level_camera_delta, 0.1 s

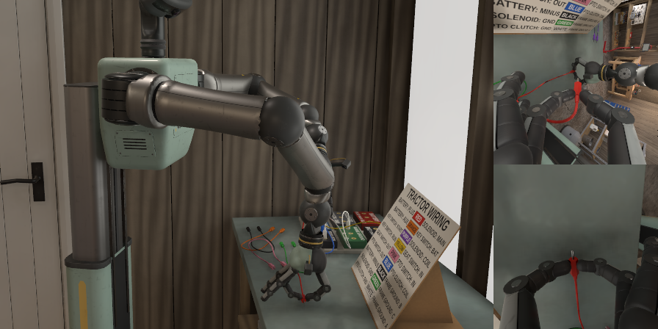R 143 590 1269, -11 99 1, -99 -11 4, 6, tips 0 -15 128, 23 96 135, 0 9 129, -23 96 135. L 213 379 1497, -2 63 -77, -17 -76 -62, 4, tips 0 14 144, 23 -78 145, 0 -8 146, -23 -78 145. Base. Camera 606, 0 19 98, 100 -1 0

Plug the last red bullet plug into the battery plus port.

R500460501502499500494t500504499i500495503m500496499r500493505 L523499539505485514496t500474486i500500500m500537473r500500500 B500500500
